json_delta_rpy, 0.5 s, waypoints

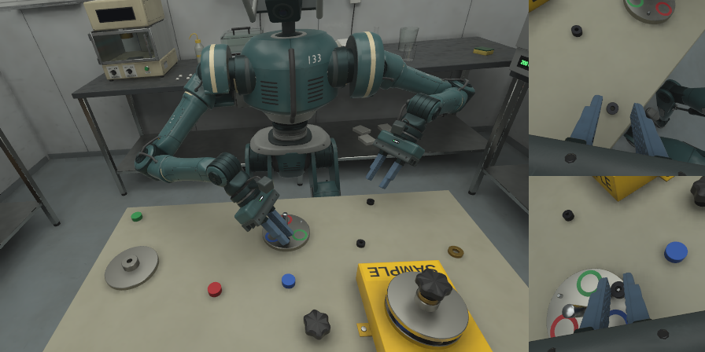R 465 -47 42, 30 61 -73, 91 -42 1, 17. L 315 206 75, 30 -53 -79, -86 -51 0, 36. Base. Camera 952 -55 552, -82 -5 -57, 0 100 -8

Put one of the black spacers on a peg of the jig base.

{"right": {"position": {"x": 0.0, "y": -0.1, "z": 8.7}, "rotation": {"roll": -0.4, "pitch": 0.4, "yaw": -0.1}, "grip": 0.07}, "left": {"position": {"x": 0.3, "y": -0.2, "z": 0.2}}, "base": {"forward": -0.1, "left": -0.1, "turn_left": 0.0}}
